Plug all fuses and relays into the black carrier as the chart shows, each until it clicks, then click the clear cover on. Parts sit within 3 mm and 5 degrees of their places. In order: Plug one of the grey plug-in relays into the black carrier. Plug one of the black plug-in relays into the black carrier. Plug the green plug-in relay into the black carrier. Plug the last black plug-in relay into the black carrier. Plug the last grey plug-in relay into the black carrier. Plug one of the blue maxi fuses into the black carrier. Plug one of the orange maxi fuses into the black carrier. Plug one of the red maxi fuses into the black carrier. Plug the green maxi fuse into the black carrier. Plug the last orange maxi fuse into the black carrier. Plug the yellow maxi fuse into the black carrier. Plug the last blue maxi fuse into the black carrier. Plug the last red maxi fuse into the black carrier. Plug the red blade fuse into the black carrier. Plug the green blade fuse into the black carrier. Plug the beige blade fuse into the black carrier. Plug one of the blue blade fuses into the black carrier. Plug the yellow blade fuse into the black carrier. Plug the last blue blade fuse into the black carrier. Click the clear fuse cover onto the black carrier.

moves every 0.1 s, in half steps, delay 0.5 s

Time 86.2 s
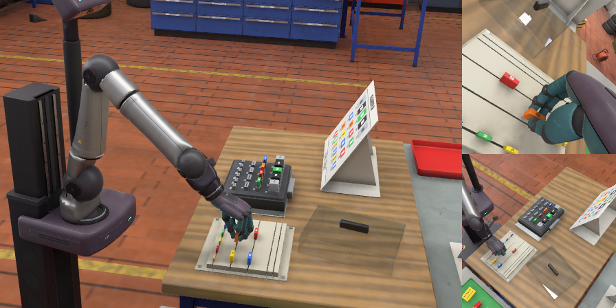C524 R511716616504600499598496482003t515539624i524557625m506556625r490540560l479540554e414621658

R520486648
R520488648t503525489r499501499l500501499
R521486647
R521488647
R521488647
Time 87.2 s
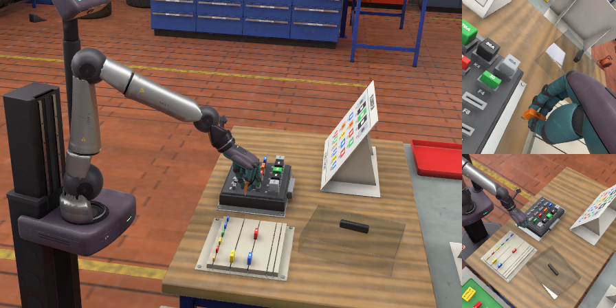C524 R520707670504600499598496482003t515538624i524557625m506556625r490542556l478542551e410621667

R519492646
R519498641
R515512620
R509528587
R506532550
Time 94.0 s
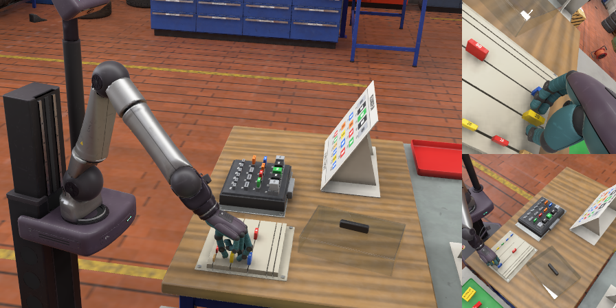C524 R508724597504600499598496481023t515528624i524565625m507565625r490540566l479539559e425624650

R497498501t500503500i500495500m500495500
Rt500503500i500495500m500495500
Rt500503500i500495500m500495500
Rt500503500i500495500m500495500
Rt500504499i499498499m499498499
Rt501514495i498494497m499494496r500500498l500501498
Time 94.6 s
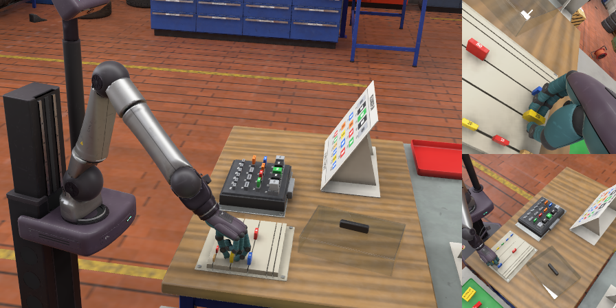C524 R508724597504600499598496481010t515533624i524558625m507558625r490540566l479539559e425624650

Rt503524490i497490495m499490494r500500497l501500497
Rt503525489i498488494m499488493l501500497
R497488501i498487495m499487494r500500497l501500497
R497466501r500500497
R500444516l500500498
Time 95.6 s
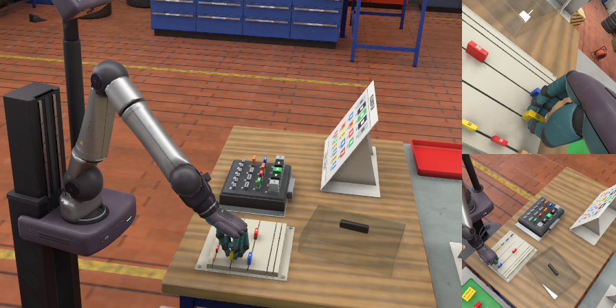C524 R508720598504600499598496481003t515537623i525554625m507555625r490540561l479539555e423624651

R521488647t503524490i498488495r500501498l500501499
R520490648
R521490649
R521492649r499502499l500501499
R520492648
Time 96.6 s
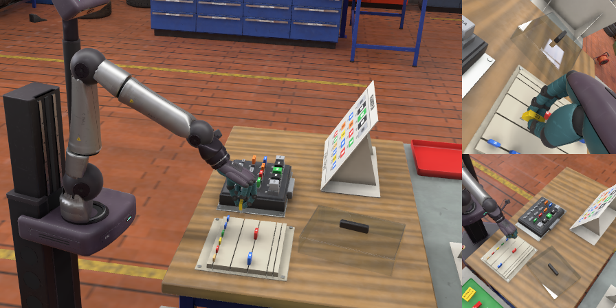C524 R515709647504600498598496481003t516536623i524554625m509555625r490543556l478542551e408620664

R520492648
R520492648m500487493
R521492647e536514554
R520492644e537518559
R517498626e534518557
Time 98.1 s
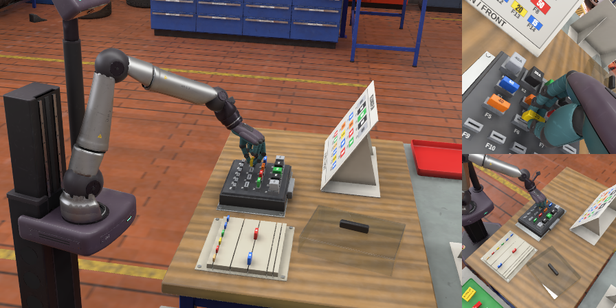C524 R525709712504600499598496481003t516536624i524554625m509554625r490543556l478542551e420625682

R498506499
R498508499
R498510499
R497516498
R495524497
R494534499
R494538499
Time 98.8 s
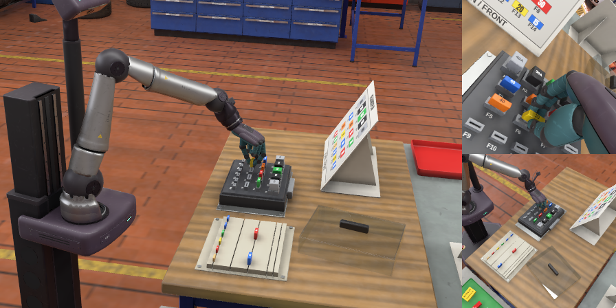C524 R526710712504600499598496481003t516536624i524554625m509554625r490543556l478542551e421625683

R494532499
R495526497
R497512498m497489494
R498506499
R498504499
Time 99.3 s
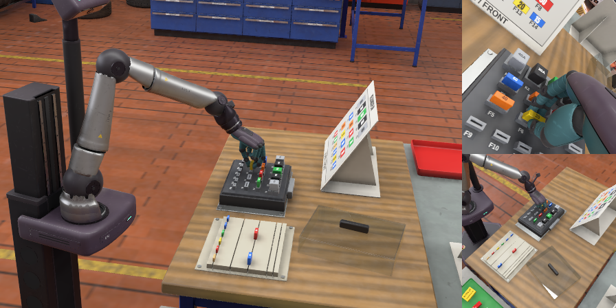C524 R525713712505600499598495481003t516536623i524554625m509554625r490543556l478542551e421625684

hold
hold
hold
R498502499t501513496i498494498m499494498
R498498499t499500500i500499500m500499500
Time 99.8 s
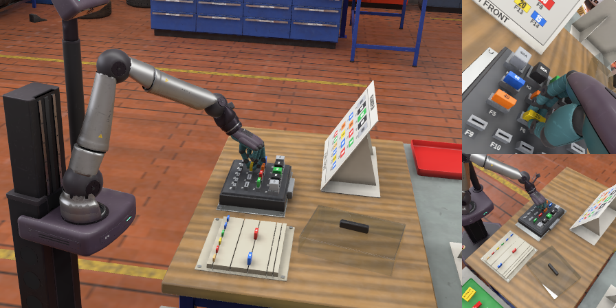C524 R525714712504600499598495481003t515536623i524554625m507554625r490543556l478542551e422626684

R497480498t500498500i500502500m500502500
R497460494t500496500i500504500m500504500
R497444473t500493500i501510499m500510499r500499502l500499501
R495442446t500493500i500509500r501496504l501498505
R494458408t500497500m499506500r500499505l500499504
R491478381r500499503l501498504
R491492362i499500500r500501504l501499504
R488498354r500500504l501499504
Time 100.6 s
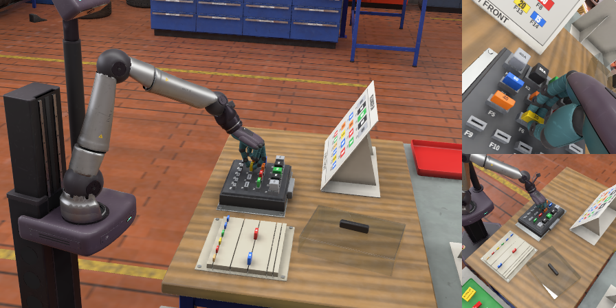C524 R525711712504600499598496481010t515533624i524558625m507558625r490543556l478542551e420625682

R489498350
R489498350r500500502
R489500350l500500501
R489500350r500499501
R489500350r500499501
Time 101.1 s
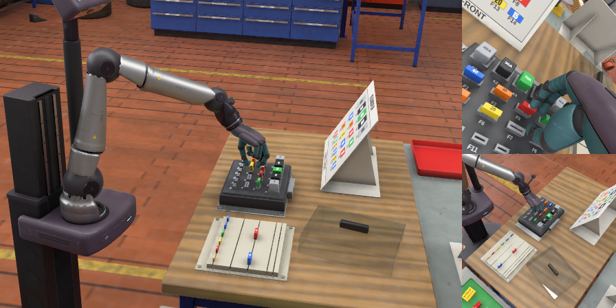C524 R525705693504600499598496481022t515528624i524566625m506566625r490541562l479539557e414622672

R490498348
R489498350
R489500350
R489500350
R490500348
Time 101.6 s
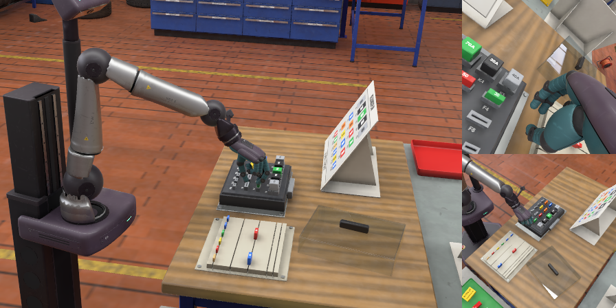C524 R523705663504600499598496481022t515528624i524565625m506566625r490541565l479539560e411621666

R490500348
R490502351
R489512352
R490528359
R489560380e557522446
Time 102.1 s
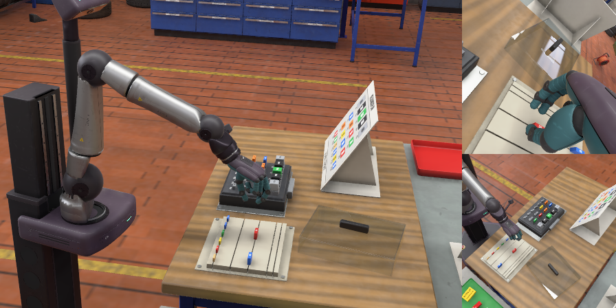C524 R521705634504600499598496481022t515528624i524565625m506566625r490540566l479539560e414621661

R491588404e558526444
R492594439
R494584466
R496556486
hold
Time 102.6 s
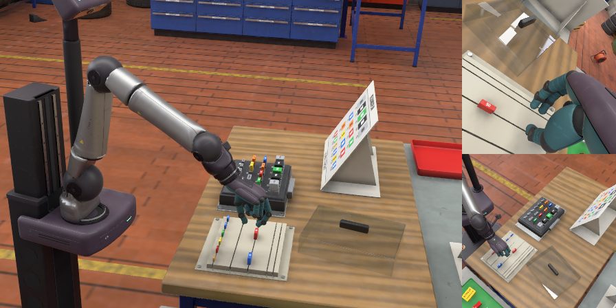C524 R520708606504600499598496481022t515528624i524565625m506566625r490540566l479539560e424624652

hold
hold
hold
hold
Rt500503500i500495500m500496500
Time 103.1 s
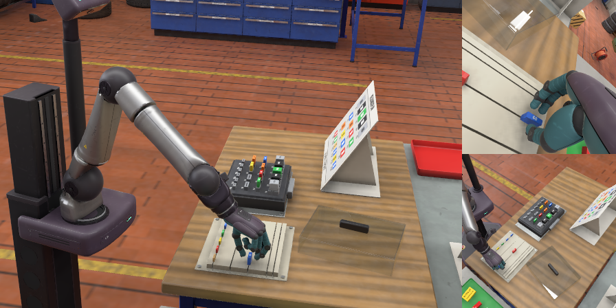C524 R519723595504600499598496481022t515528624i524565625m506566625r490540566l479539560e430627645

hold
R497498501t500503500i500495500m500496500
Rt500503500i500495500m500496500
Ri500495500m500496500
Rt500503500i500495500m500496500
Rt500503500i500495500m500495500
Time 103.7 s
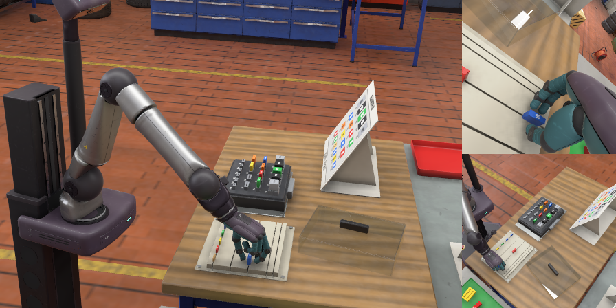C524 R519724595504600499598496481019t515530624i524563625m506564625r490540566l479539560e431628645

Ri500494500
Rt500498500i500500499m500495500
Rt500505499i499496498m500498499
Rt501516495i498492497m499495497r500500498l500501498
Rt503526490i497487495m499491494r500500497l501500497
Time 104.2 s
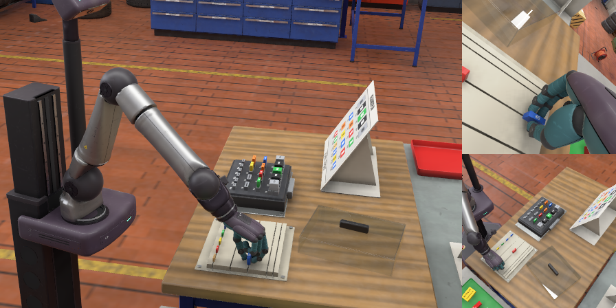C524 R519724595504600499598496481008t515534624i524556626m506557625r490540566l479539560e431628645

R497488501t503526489i496486494m499489494r500500497l501500497
R497468501i496485494m499488494r500500497l501501497
R498444515r500500497l501500498
R498428538r500500497l500500498
R500430574r500500497l500500498
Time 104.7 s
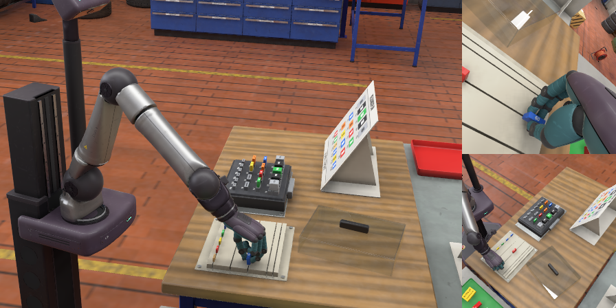C524 R519724595504600499598496481004t515535624i524554626m506555625r490540565l478539558e431628645

R502448608
R504466632r500501498l500501498
R503480641
R503486648
R503490648i496485493r499501499l500501499
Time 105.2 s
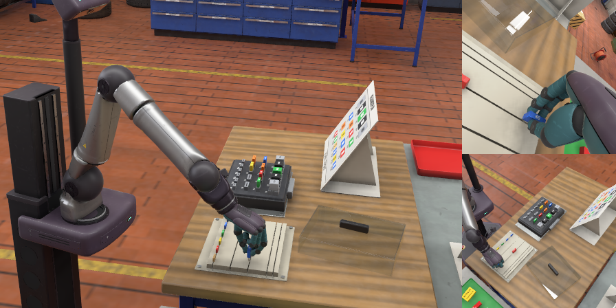C524 R519716599504600499598496481003t515536624i524554626m505554625r490540560l479540554e426625650

R502490650
R502492650
R502492650r500501499
R502490650
R502490650
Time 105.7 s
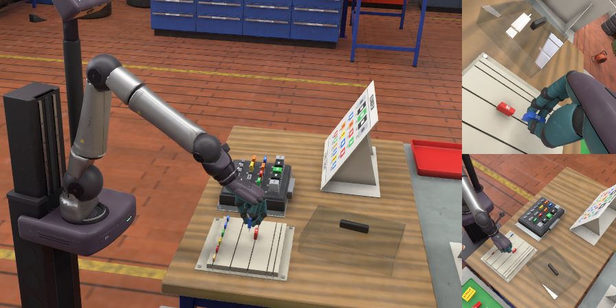C524 R520710624504600499598496481003t515536624i524554626m505554625r490541558l479541552e417622661

R502490650
R505490649
R502492650
R503490648
R503490645e514508543
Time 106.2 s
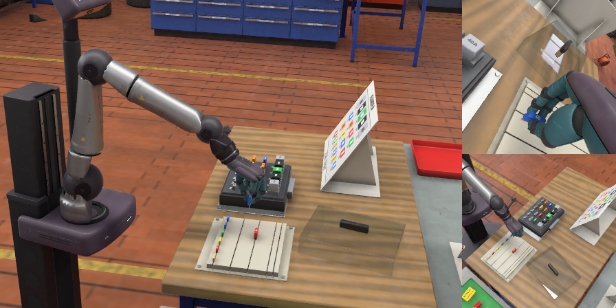C524 R521709654504600498598496482003t515536624i524553626m505554625r490542556l478542551e412621666

R502498627
R501510598
R498518562
hold
hold
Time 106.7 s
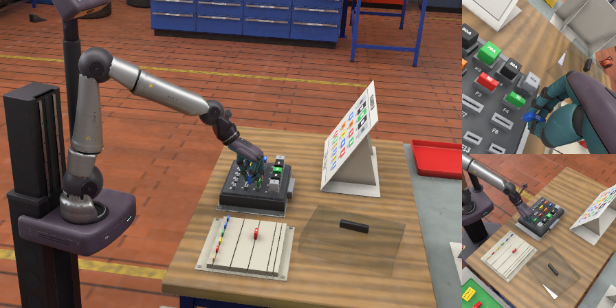C524 R522707683504600498598496481003t515536624i524553626m505554625r490542556l478542551e413621672

hold
hold
hold
R500500500503502499500
R500502500504506498500
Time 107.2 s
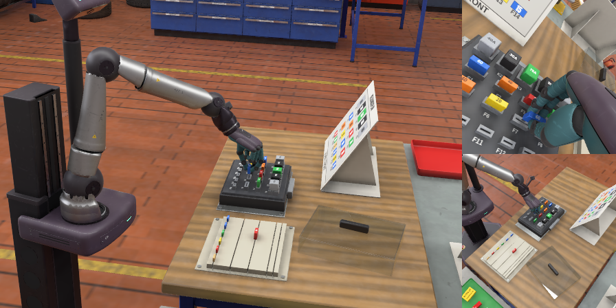C524 R523709699504600499598496481003t515536624i524553626m505554625r490542556l478542551e415623678

R500504500
R500506500503504499500
R498508499
R498510499
R497518498
R497526498
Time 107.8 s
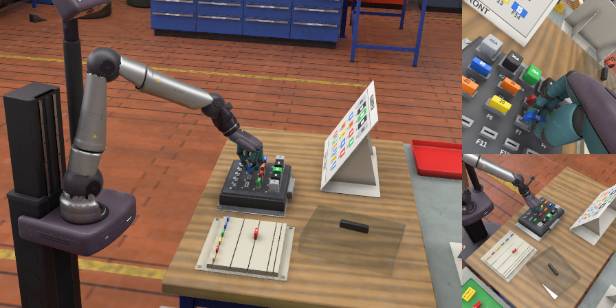C524 R523710700505600500598495479003t515536624i524553626m505554625r490542556l478542551e416623678

R494534499
R494536499
R492532498
R495526497
R497514498
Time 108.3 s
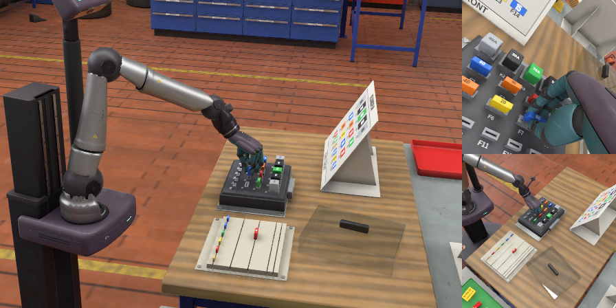C524 R523712700505600501598495478003t515536624i524553626m505554625r490542556l478542551e417623679

R498506499
hold
R498506499
R498506499
hold
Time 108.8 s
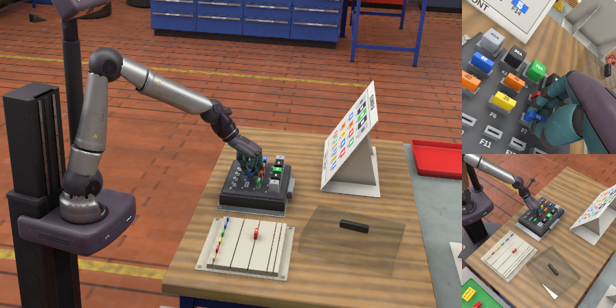C524 R523714700506600501598495478003t515536623i524553626m505554625r490542556l478542551e417623680

hold
R498504499t502513496i498493497m500494497
R498498499t500501500i500499500m500499500
R498484499t500498500i500502500m500502500
R498466496t500496500i500504500m500504500
R498450483t500492499i501512499m500510499r500499502l500499502
R498442460t501492500i500511499m500509500r500497503l500499504
R500456426t500497501i499507500r500499506l500499503
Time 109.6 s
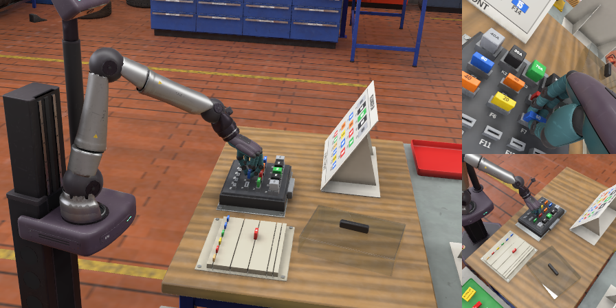C524 R523714700505600501598495478004t515535624i524554626m505554625r490542556l478542551e417624680

R501474396498498499500m501502501l501498503
R500488374r500500503l501498503
R501496364t500501500r500500502l501499504
R500498361500498500500r500500502
R501500359r500500502
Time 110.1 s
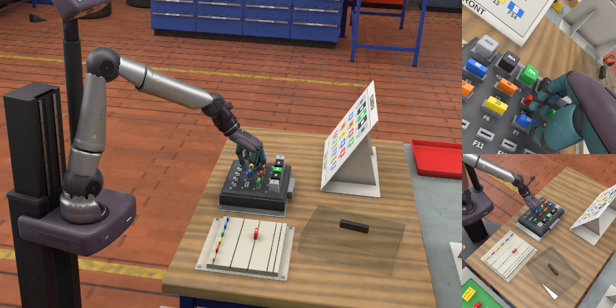C524 R523707696505600501598496478023t515527624i525565625m505564625r490540559l478540554e414622675

R500500358r500500502
R500500358
R500500358497498501500
R500504361
R501518364
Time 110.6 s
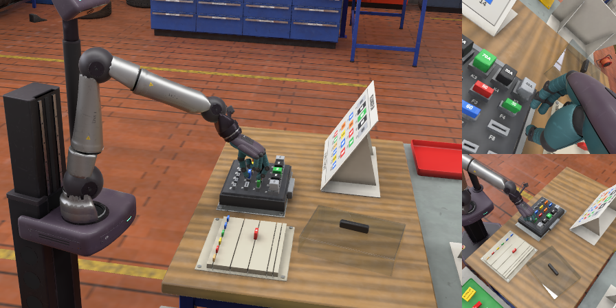C524 R524705672505600500598495480023t515528624i523566626m506566626r490540564l479539559e412621669

R499538372
R500566393
R499590418
R498592448
R497576470498500499500
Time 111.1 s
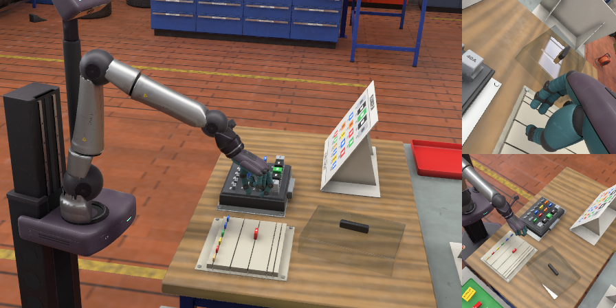C524 R525705645504600500598496481023t515528624i523566626m506566626r490540566l479539559e416621664

R495548488
R496524495
hold
hold
hold
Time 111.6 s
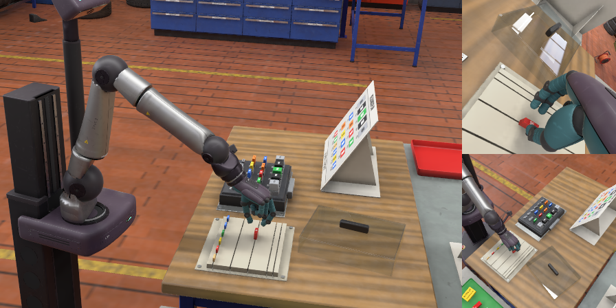C524 R525719627504600499598496481023t515528624i523566626m506566626r490540566l479539559e426624658

hold
Rt500505500i500495500m500495500
hold
Rt500505500i500494500m500494500
Rt500505500i500494500m500494500
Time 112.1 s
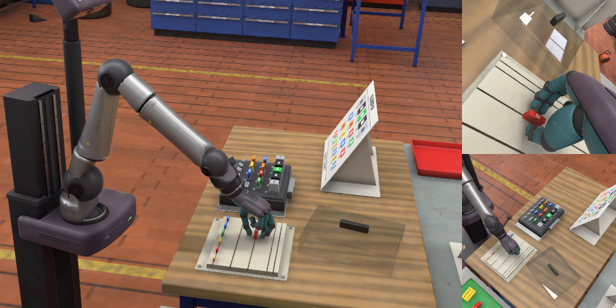C524 R525724626504600499598496481023t515528624i523566626m506566626r490540566l479539559e427625657

Rt500505500i500494500m500494500
Rt500505500i500494500m500494500
Rt500501499m500499499
Rt501511496i499495498m499495497r500500499l500500499
Rt502521491i498491495m499491494r500500497l500500498
Rt504528488i497488494m499487493l501500497
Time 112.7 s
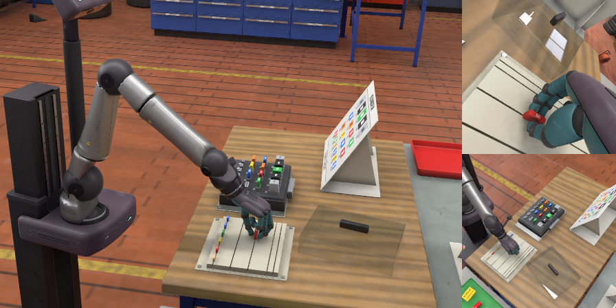C524 R525724626504600499598496481008t515535625i524558626m506558626r490540566l479539559e427625657

R498496499r500500497
R498480499t503525489i497487495r500500497l501501497
R498462503
R496440519r500500497l500500498
R495428541r500501497l500500498
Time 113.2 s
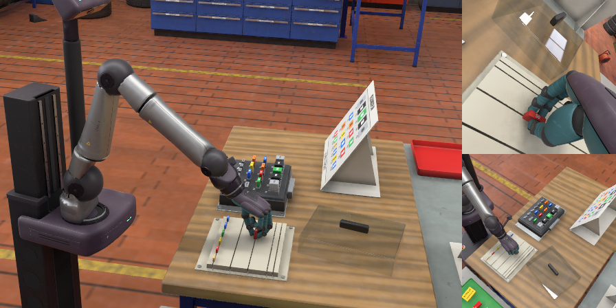C524 R525724626504600499598496481004t515537624i524555625m506556625r490540564l479539558e427625657

R492432572
R491448602
R488466623r500501498l500501498
R489478633
R487482636
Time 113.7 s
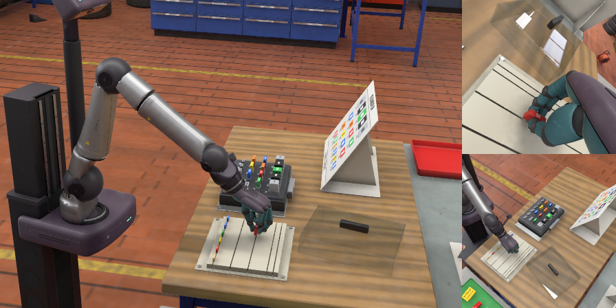C524 R525718627504600499598496481003t515537624i523556626m507555625r490540560l479539554e423623659

R487486636r499501499l500501499
R487484636
R487486636
R486488634
R488490623e494500526
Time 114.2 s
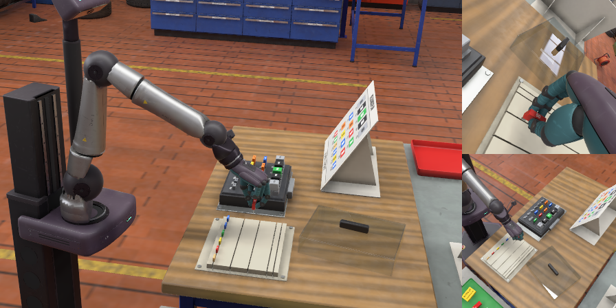C524 R523710648504600499598496481003t515537624i523556626m507555625r490542557l478541551e414621666

R490502596
R492512565
R493516535
hold
hold
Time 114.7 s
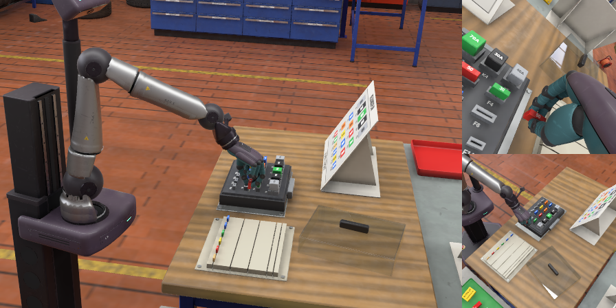C524 R521707675504600498598496481003t515537624i523556626m507555625r490542556l478541551e411621670

hold
hold
R500502500
R500504500
R500506500
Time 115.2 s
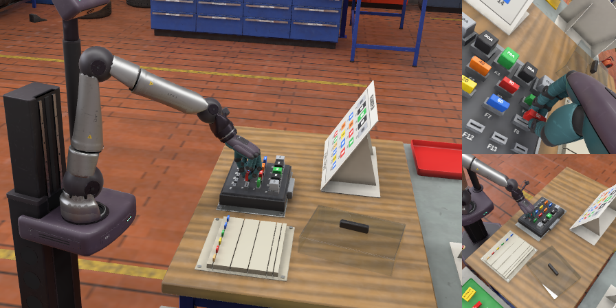C524 R520709686504600499598496481003t515537624i523556626m507555625r490542556l478541551e412621673

R498506499
R497508498
R497510498
R497518498
R497526498
R495534497
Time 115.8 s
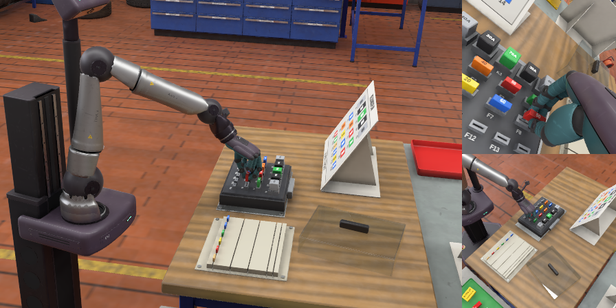C524 R521710686504600499598496481003t515537624i523556626m507555625r490542556l478541551e412621674

R495536497
R494532499
R495524497
R497514498
R499506497
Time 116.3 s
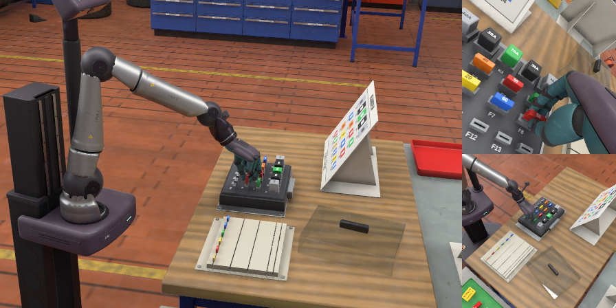C524 R521713686505600499598495481003t515538624i523555625m507556625r490542556l478541551e413622675

R501504498
hold
hold
hold
R498504499t503519493i499490496m499491496r500501500
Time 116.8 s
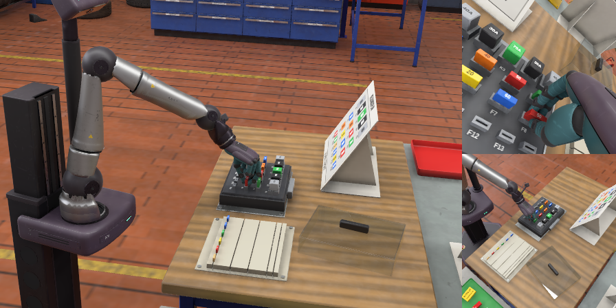C524 R520714686505600499598495481003t514537624i523555625m507555625r490542556l478541551e414622675

R498498499t501507498i500497499m500497499r500501500
R498482499t500499500i500501500m500501500r500499500
R498466496t500497500i500503500m500503500r500499500
R494450483t500496500i500505500m500505500
R487446462t500493500i500509500m500508500r500499504l501498502
R478462431t500494500i500507500r500499503l501498505
R470482401t500497500m499504500r500499507l500499504
